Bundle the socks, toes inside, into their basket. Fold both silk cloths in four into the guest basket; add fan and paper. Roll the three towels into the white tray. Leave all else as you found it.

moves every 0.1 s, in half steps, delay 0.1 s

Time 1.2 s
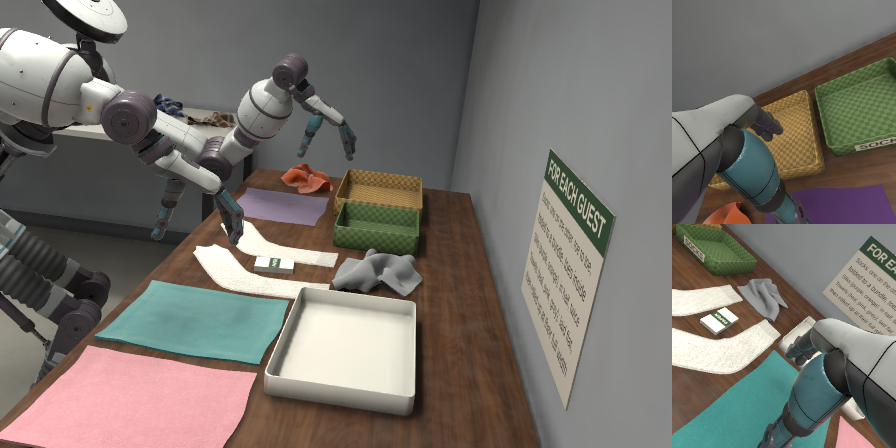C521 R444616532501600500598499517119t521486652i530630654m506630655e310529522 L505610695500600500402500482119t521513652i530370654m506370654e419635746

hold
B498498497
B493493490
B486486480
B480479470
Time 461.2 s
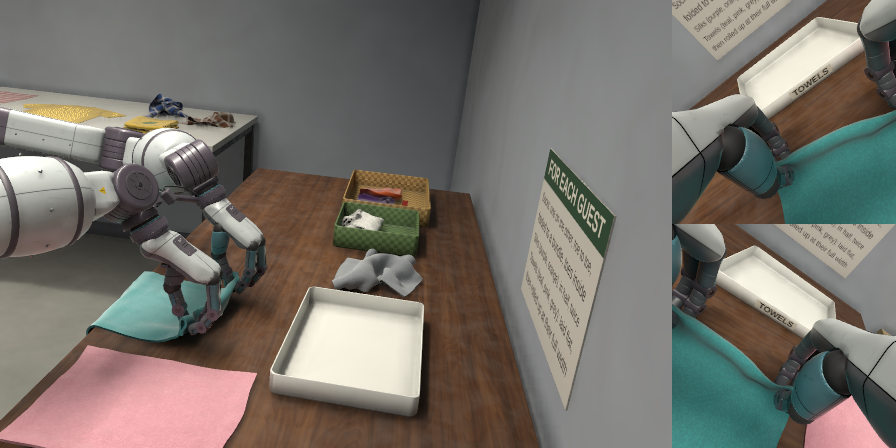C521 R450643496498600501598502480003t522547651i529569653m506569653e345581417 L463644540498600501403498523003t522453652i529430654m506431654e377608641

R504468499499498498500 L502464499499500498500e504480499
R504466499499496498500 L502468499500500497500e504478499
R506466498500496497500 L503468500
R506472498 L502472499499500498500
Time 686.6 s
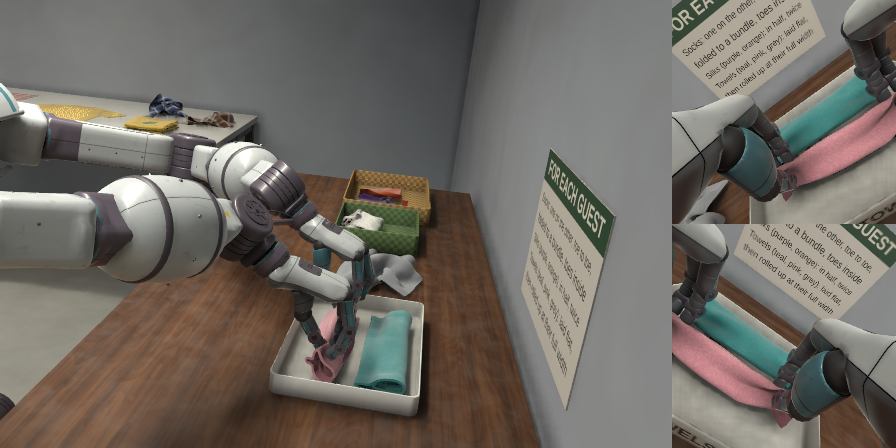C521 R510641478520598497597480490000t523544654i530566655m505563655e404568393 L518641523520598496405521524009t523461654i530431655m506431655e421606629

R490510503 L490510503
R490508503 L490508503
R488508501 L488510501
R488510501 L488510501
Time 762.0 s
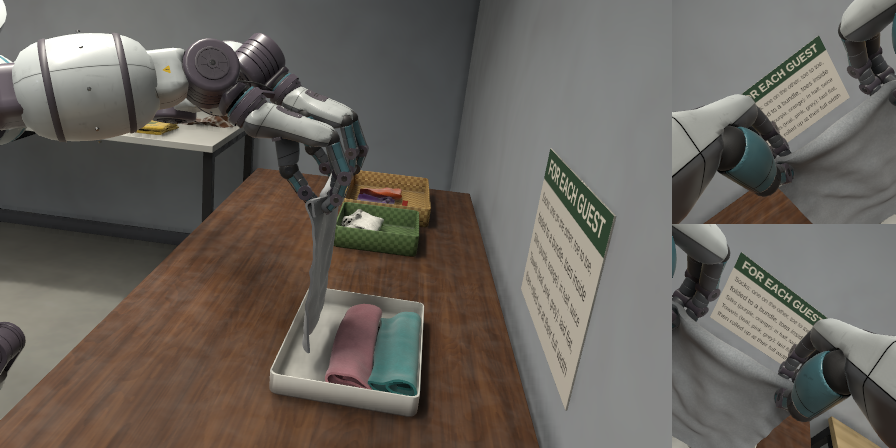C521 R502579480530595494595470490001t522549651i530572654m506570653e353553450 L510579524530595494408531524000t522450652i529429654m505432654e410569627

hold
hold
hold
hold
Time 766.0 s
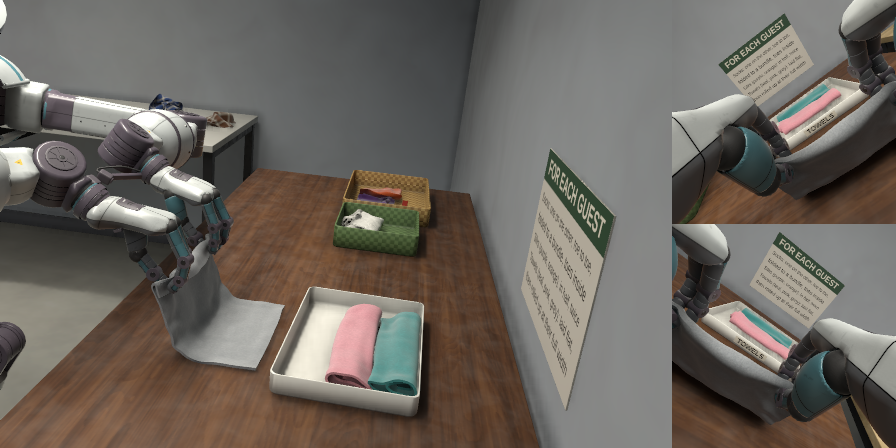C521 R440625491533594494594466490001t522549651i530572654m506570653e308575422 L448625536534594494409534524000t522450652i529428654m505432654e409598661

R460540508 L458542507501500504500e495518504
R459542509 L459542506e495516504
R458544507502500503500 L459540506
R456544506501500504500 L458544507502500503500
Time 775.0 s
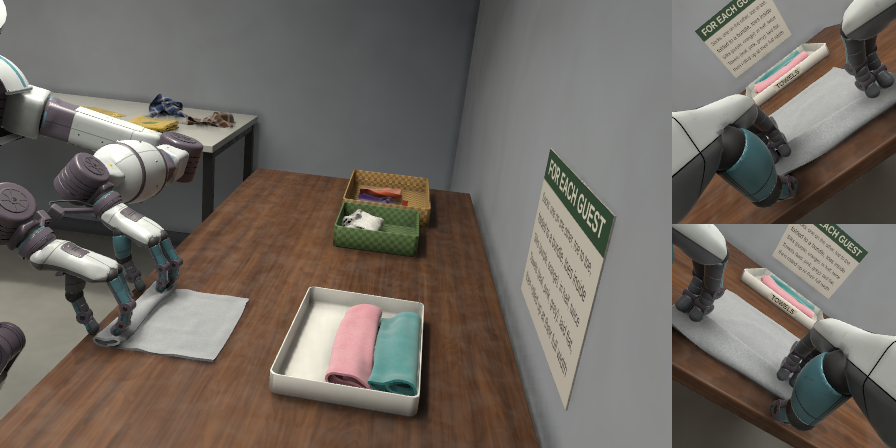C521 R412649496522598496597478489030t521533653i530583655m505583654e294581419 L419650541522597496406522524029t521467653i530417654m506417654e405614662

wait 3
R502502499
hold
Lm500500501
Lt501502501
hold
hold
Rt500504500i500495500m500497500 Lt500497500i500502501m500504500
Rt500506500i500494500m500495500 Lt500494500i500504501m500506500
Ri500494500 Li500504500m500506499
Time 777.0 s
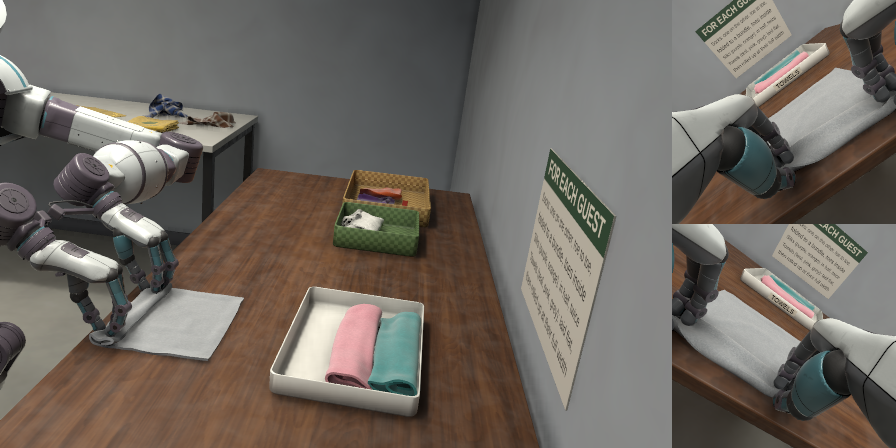C521 R412649496522598496597478489005t522545654i530568655m505572655e294581419 L420650541522597496406523524005t522456653i530430655m506431655e405614662

Rt499507499i500493499m500494499 Lt499495500i500507499m500506499
Rt499508499i500493498m500494499 Lt499493499i500508498m500501498
Rt500504499i500495499m500494500 Lt500494498i500505498m500504498
Rm500494500 Lt500489496i499508497m500506497
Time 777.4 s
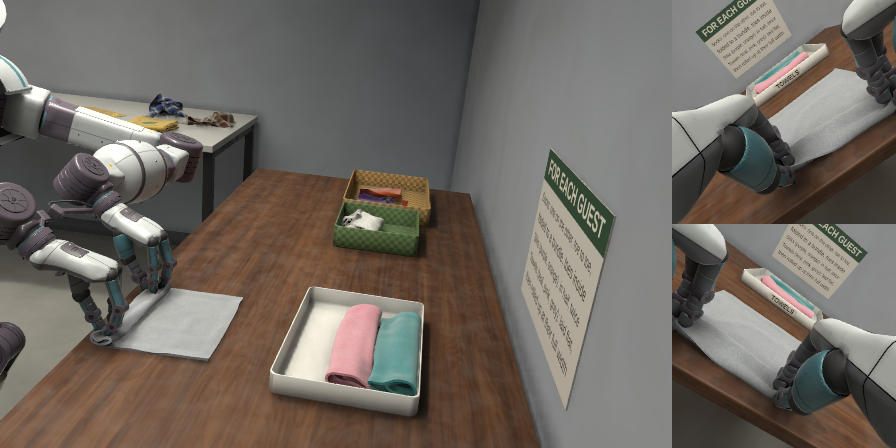C521 R411649496522598496597478489000t522547655i530566656m505566655e294581419 L420650541522597496406523524001t522455655i530434656m506433656e405614662

Rt500509498i499494498m501498499 Lt501484495i499512496m501508498
Rt501516496i499491497m501497498 Lt501483495
Rt501521494i499489496m501496497 Lm501506498
Rt501521493i499488496 Lm500506497
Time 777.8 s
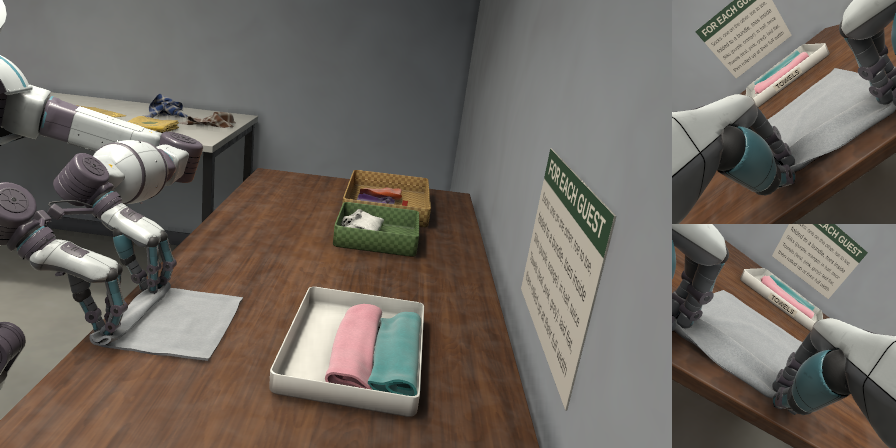C521 R412649496522598496597478489000t521547655i530563655m506565655e294581419 L420650541522597496406523524000t522455654i530435656m506436655e405614662

Li499512495
hold
Li499512496
hold
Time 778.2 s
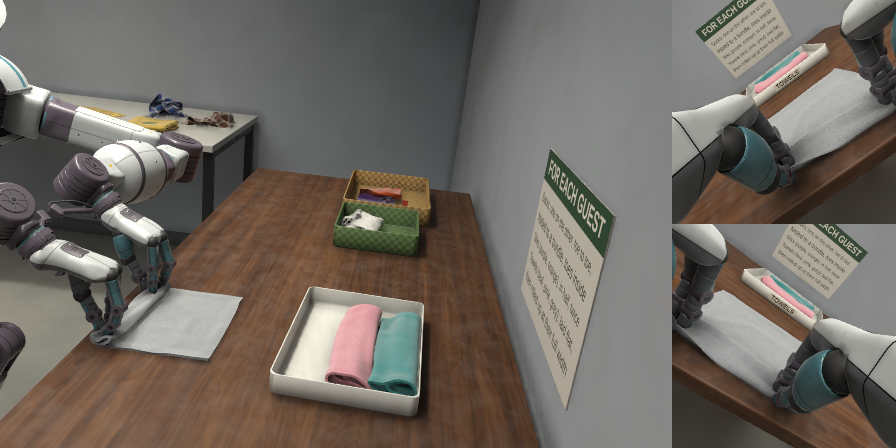C521 R412649496522598496597478489000t521547655i530563655m506565655e294581419 L419650541522597496406522524000t522455654i530435656m505436655e405614662

hold
Lt501482494m501506498
hold
Lt501481494
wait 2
R506498498500500507500 L504498499502500509500
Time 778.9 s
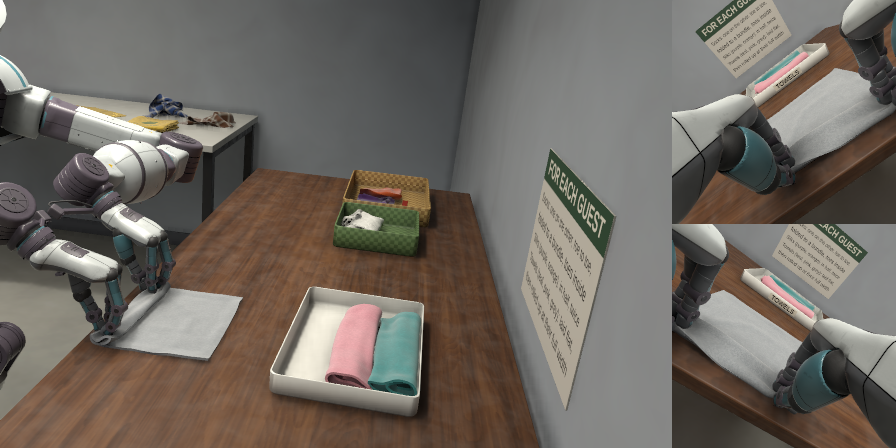C521 R412649496522598496597478489000t521547655i530563655m506565655e294581419 L420650541522597496406522524000t522456655i529436655m506437655e405614662

R508492497502500516500 L507492500502500516500
R510488497503500520500 L510488500503500520500
R509486498503500520500 L507486500503500520500e505484496
R512484499503500520500 L510482497504500522500i500511496
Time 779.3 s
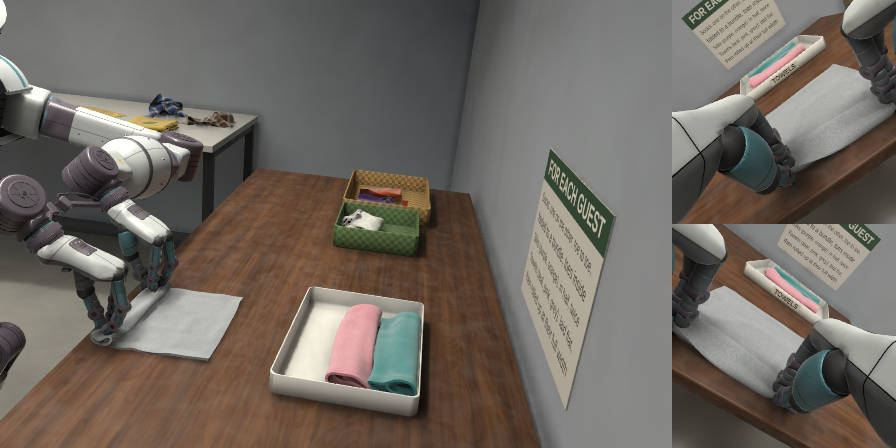C521 R412648496512599498599488489000t521548655i530559654m506565655e297580420 L420648541512599498404512524000t521456655i529436655m506437655e406614662

R513482497504500522500 L513482497504500522500
R515482496504500525500 L516482498504500525500
R515486496504500525500 L514484499503500523500
R512490499 L509490498502500516500
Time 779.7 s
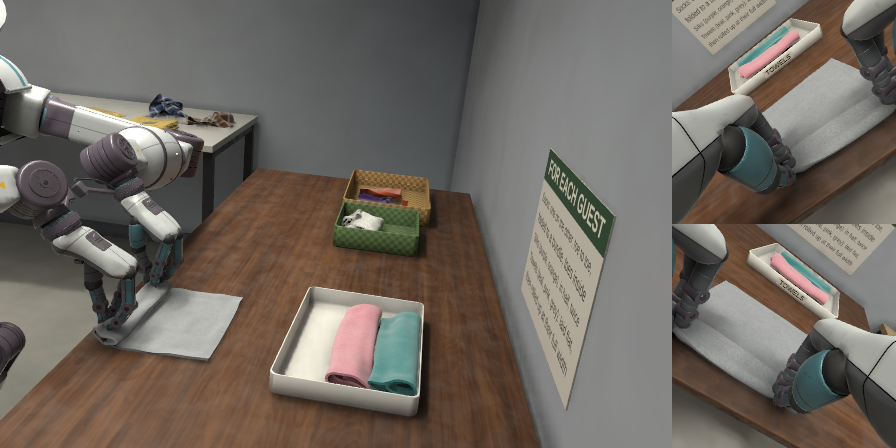C521 R414644496496600501599504489000t521548655i530560654m506565655e303576421 L422645540495600501403495525000t521456655i530437655m506438655e407611660

L504496499
hold
R497498500500500500500
hold
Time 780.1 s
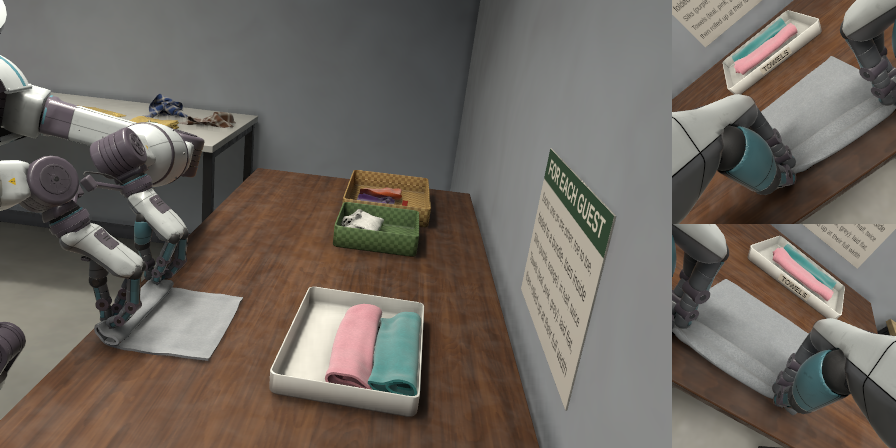C521 R415643496492600502599508489000t521548655i530560654m506565655e306575422 L423644540491600502403491524000t521456655i530437655m506438655e407610659

hold
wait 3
L501502502
hold
hold
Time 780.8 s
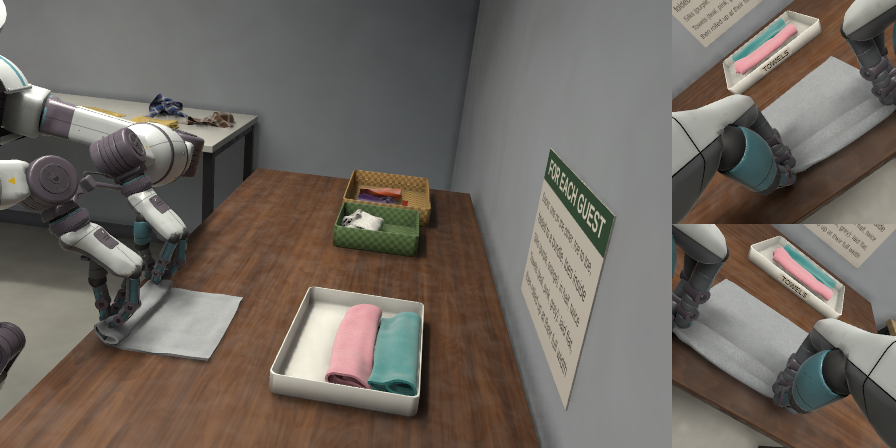C521 R415643496491600502599509489000t521548655i530560654m506565655e306575422 L423644540491600502403491524000t521456655i530437655m506438655e407610659

hold
R509496498503500508500 L507496500500500507500
R515494496507500515500 L514492499499500516500
R520492497507500520500e530482510 L520492497497502520500e502494499
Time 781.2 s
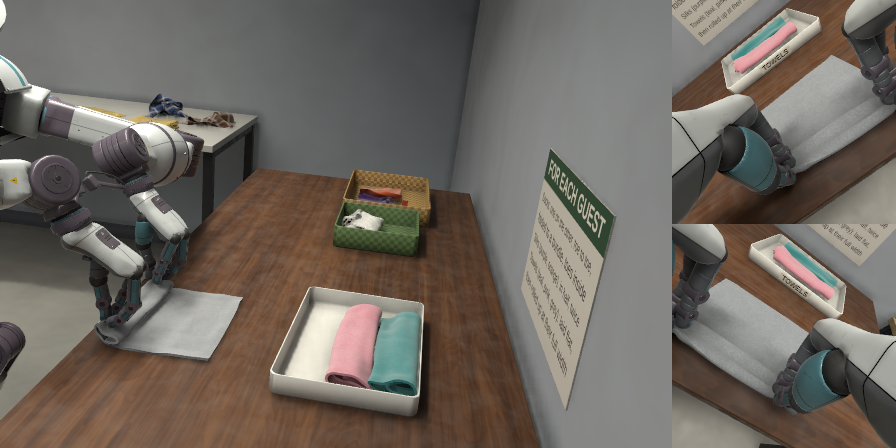C521 R416642495487599504599514490000t521548655i530560654m506565655e308574422 L424643540486599502404486524000t521456655i531437655m506438655e407610659

R519494495507500520500e534482512 L520492497497502520500
R519490495509500518500 L520490497497500520500
R519492495509500518500 L519490498499500521500
R524498495509500521500 L522498496500500523500
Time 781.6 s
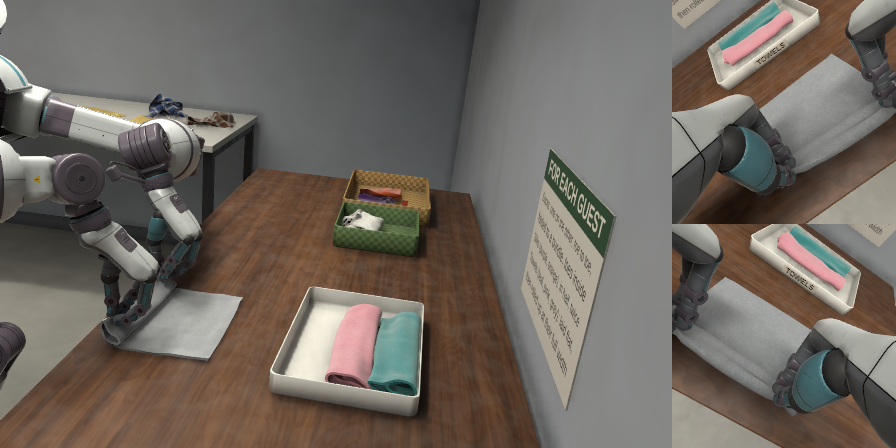C521 R419641495474596510596527491000t521548655i530560654m506564655e315572425 L427641540472596500407473525000t521456655i530437655m506438654e407609658

R526504495508498524500 L526504495499502526500
R529508495509498526500 L529508495499502528500
R528508494509498526500 L530508497498502527500
R526510495507498522500 L525510496500502523500m500504498
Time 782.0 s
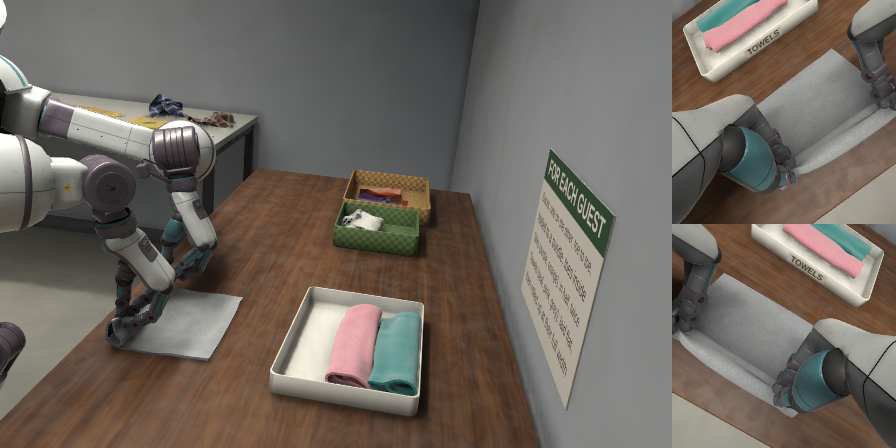C521 R424642494457589516590544495000t521548655i530560654m506564654e325571429 L432642539454589501414456527000t521456655i530438655m506439654e407611654

R522514496505498519500 L520514497501502517500
R519518495505498516500e541496521 L520518497499500516500
R519518495504498515500e535496519 L520518497499500516500
R518514497503500510500e527500515 L519514498
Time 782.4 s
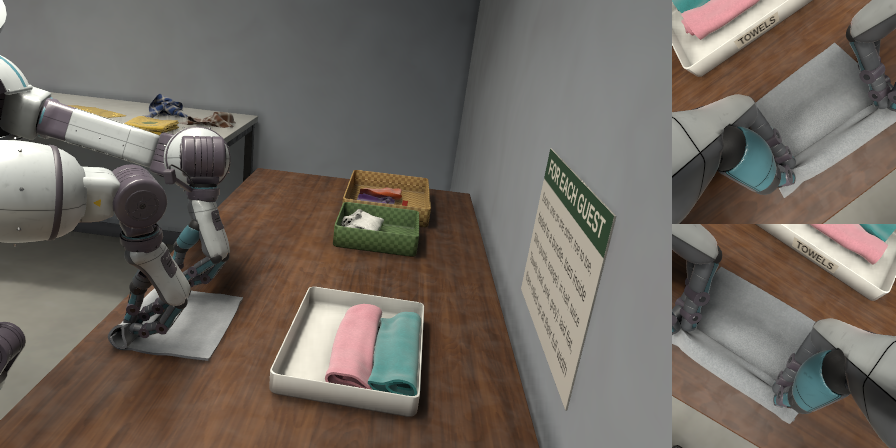C521 R428645493446582518583555498000t521548655i530559654m506564654e333571433 L436645538443582501421445527000t521456654i530438655m506439654e407613650

R516512498e521506511 L516512498501500504500
R515508496501500502500 L514508499501500502500
R512510499 L510510497
R509506498 L509506498
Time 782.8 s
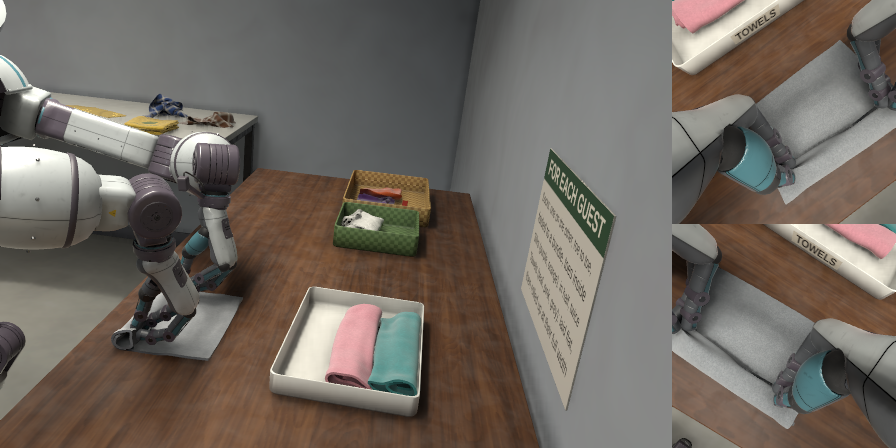C521 R430647493444581519582557499000t521548655i530559654m506564654e336572434 L439647538441581502423443527000t521456654i530438655m506439654e407613648

L504504499500500500500
hold
hold
hold
